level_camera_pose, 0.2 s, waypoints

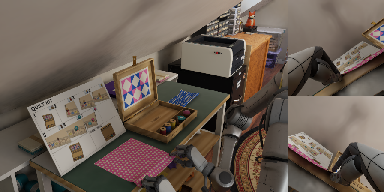R 124 731 1029, -79 31 53, -26 -95 17, 0, tips 16 36 134, 18 55 136, 7 47 80, -11 43 71. L 1 731 849, -79 30 53, 25 95 -17, 0, tips 17 -41 136, 18 -55 136, 7 -47 80, -11 -43 71. Base. Camera 738, 0 40 92, 100 0 0
R531683507421531553474405517000t500500500i500500500m500500500r500500500 L500683462421530553525595483000t500500500i500500500m500500500r500500500 B500500500

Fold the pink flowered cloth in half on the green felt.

R530679508423537552469407521000t501505500i501496499 L499679463423537552530593479001t501489497i501508498
